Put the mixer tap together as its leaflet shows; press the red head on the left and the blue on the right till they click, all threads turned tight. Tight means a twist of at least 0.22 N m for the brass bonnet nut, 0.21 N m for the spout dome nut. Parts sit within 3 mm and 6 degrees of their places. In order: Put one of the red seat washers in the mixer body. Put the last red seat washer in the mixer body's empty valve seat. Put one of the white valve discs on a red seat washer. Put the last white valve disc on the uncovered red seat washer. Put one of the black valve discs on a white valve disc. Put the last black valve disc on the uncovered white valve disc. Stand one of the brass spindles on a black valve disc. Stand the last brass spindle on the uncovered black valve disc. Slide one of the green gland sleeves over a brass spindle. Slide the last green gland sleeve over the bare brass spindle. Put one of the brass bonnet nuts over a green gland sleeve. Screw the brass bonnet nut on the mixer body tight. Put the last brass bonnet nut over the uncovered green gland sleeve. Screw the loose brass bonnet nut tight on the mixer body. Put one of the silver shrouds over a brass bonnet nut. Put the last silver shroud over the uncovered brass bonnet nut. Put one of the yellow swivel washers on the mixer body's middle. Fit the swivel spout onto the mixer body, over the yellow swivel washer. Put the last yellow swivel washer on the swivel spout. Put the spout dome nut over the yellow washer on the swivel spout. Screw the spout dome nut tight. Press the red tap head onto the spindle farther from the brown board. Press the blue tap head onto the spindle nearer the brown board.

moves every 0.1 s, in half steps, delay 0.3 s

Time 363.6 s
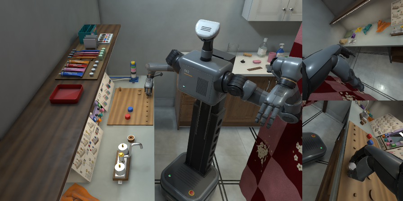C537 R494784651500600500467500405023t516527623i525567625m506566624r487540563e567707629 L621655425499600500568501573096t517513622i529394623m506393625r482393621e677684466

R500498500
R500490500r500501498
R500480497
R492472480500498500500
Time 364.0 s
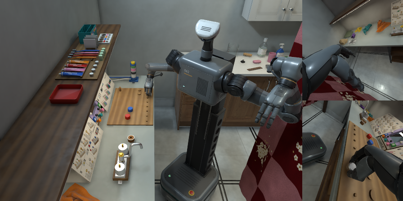C537 R494784651500600500467500405023t516527623i525567624m506566624r487540559e567707629 L621655425499600500568501573096t517513622i529394623m506393625r482393621e677684466

R484468460500494500500t504524492r500501499
R475466437500490500500
R467466420500490500500
R463466410499488499500
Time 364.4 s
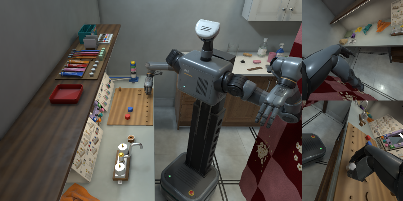C537 R493779647500600500469500405023t516527623i525567624m506566624r487542558e569705629 L621655426499600500568501573096t517513622i529394623m506393625r482393621e677684466

R463466405497488500500
R462468403499488501500
R462468403499486501500
R463468402500486500500
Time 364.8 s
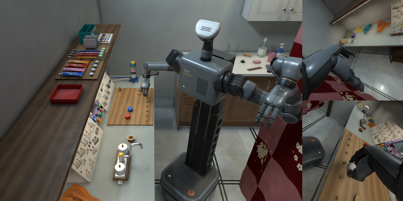C537 R486772628500600500478500403023t517527623i525567624m506566624r487542557e570706629 L621655425499600500568501573096t517513622i529394623m506393625r482393621e677684466

R466470402500486500500e470532490
R466470402500488500500e465546478
R466470402497488500500e458538485
R467470401499486501500e449528496
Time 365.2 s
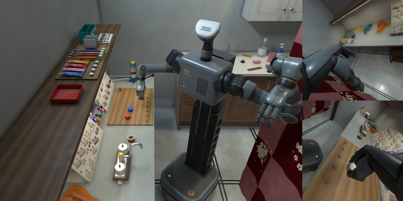C537 R478765607500600500488500401023t517527623i525567624m506566624r487542557e565710628 L621655425499600500568501573096t517513622i529394623m506393625r482393621e677684466

R469472399500486500500
R470472401500486500500
R470472401499486501500e428514503
R473472398499486501500e421512502
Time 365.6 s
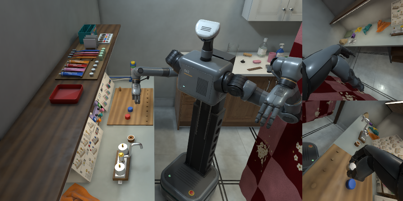C537 R471759585500600500498500400023t517527623i525567624m506566624r487542557e554717626 L621655425499600500568501573096t517513622i529394623m506393625r482393621e677684466

R473474398500486500500
R475474396497486500500
R476474398497486500500
R479476398499484501500
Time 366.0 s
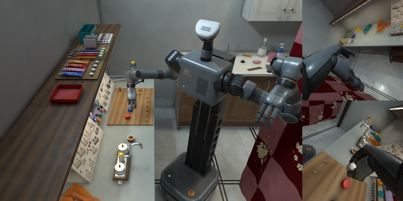C537 R465753563500600501509501400023t517527623i525567624m506566624r487542557e537720626 L621655425499600500568501573096t517513622i529394623m506393625r482393621e677684466

R477476396499484501500
R479476395500486500500e412512444
R482476395500486500500e416510437
R484478395499484501500e420506432
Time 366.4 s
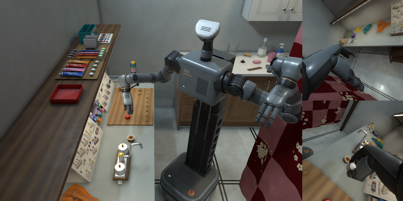C537 R460748541500600500520500402023t517527623i525567624m506566624r487542557e517724618 L621655425499600500568501573096t517513622i529394623m506393625r482393621e677684466

R486480394499484501500e425500428
R486482394497486500500e432496421
R489484394497484500500
R490488392499484501500
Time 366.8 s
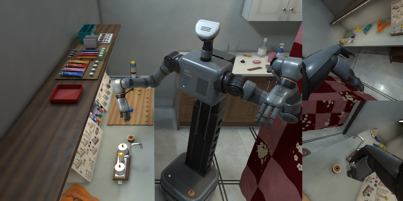C537 R457743518500600501531501405023t517527623i525567624m506566624r487542557e499725603 L621655425499600500568501573096t517513622i529394623m506393625r482393621e677684466

R492490391499484501500
R493494392497484500500
R496500392497484500500
R497510391499484501500
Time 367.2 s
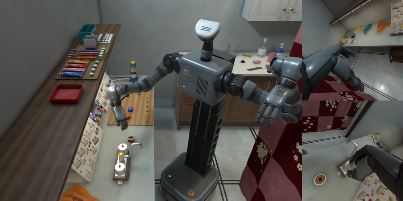C537 R454741494500600501542501409023t517527623i525567624m506566624r487542557e486722585 L621655425499600500568501573096t517513622i529394623m506393625r482393621e677684466

R499520395499484501500
R500534414497488500500
R501546438497490500500
R502546465
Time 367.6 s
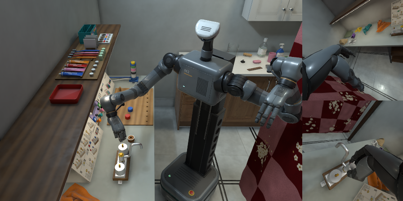C537 R453743471500600501553501415023t517527623i525567624m506566624r487542557e480716564 L621655425499600500568501573096t517513622i529394623m506393625r482393621e677684466

R502538484
R501520496
R501508501
hold
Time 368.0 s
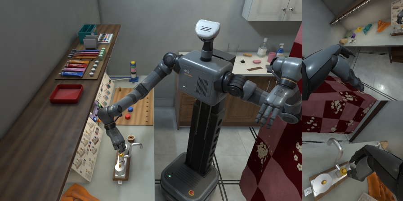C537 R453752462500600500557500418023t517527623i525567624m506566624r487542557e481715556 L621655425499600500568501573096t517513622i529394623m506393625r482393621e677684466

hold
hold
hold
hold
R499504504
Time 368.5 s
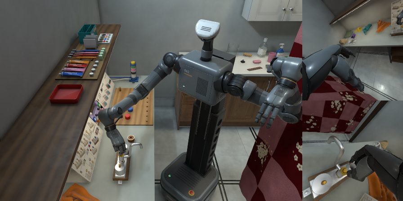C537 R454753462500600499556500417023t517527623i525567624m506566624r487542557e481715556 L621655425499600500568501573096t517513622i529394623m506393625r482393621e677684466

R501512507
R501520507
R500524506
R500520503
R500514500
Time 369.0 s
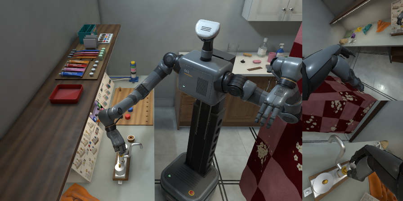C537 R454755463500600499556500417023t517527623i525567624m506566624r487542557e481716557 L621655425499600500568501573096t517513622i529394623m506393625r482393621e677684466

R500510500
R500510500
hold
hold
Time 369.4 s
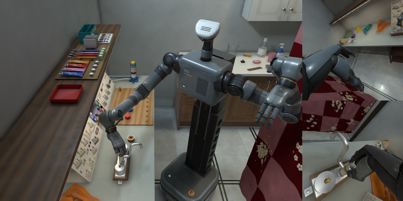C537 R454759463500600499556500417023t517527623i525567624m506566624r487542557e482717557 L621655425499600500568501573096t517513622i529394623m506393625r482393621e677684466

hold
R500500500500540500500t503522493i499488496m500491496r500501499
R501500501501582499500t503520494i499489497m500491497e545550543
R501498504500598500500t502519494m500492497
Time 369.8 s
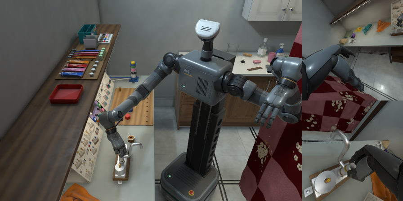C537 R454760463500600499556500417023t517527623i525567624m506566624r487542557e482717557 L621655425499600500568501573096t517513622i529394623m506393625r482393621e677684466

R500498503500598500500t502518495i499489497
R501498501500600500500e572544505
R501498501499600501500t502517495m500492497
R501498501499600501500i499489497e558524480
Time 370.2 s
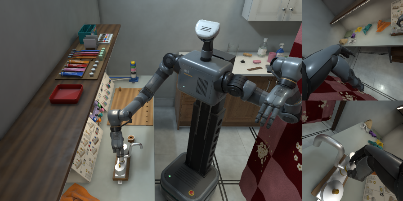C537 R454760463500600501494501400023t517527623i525568625m506566624r486543556e493727565 L621655425499600500568500573096t517513622i529394623m506393625r482393621e677684466

R501498501500592500500e527508479
R500496500500558500500
hold
hold
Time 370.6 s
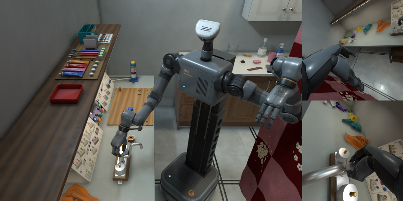C537 R454760463500600500435500424023t517527623i525568625m506567624r486543556e504732562 L621655425499600500568500573096t517513622i529394623m506393625r482393621e677684466

Rt503516495
R500498503500502500500t502512497i499492498m500494498e493498504
R503498500500504500500t500504499i500497499m500498499e489496503
R506498497500504500500t499500500i500501500m500501500e490496501
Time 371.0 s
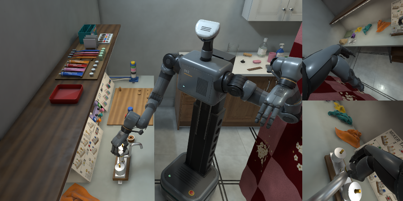C537 R454760463500600500424500436024t517527623i525568625m506566624r486543556e505733560 L620655425499600500568501573096t517513622i529394623m506393625r482393621e677684466

R504498499500500500500t500499500i500501500m500501500
R504498499500490500500t500498500i500502500m500502500
R503498500500454500500t500498500i500502500m500502500
R501500501500416500500t500497500i500503500m500503500
